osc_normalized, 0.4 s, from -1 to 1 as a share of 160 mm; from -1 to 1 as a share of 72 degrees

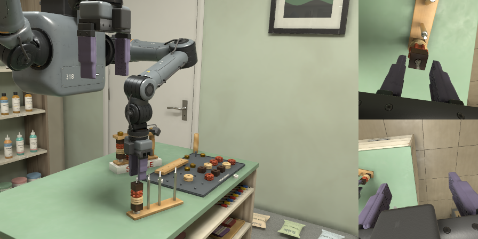R 511 -428 515, 0 0 -100, 0 -100 0, 94. L 350 -50 150, 0 0 -100, 92 -40 0, 39. Base. Camera 926 -976 563, -41 89 -20, 90 43 4

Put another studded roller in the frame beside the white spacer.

[0.000, 0.000, 0.000, 0.000, 0.000, 0.000, -1.00, 0.107, 0.437, 0.171, 0.000, 0.000, 0.000, -0.09, 0.000, 0.000, 0.000]
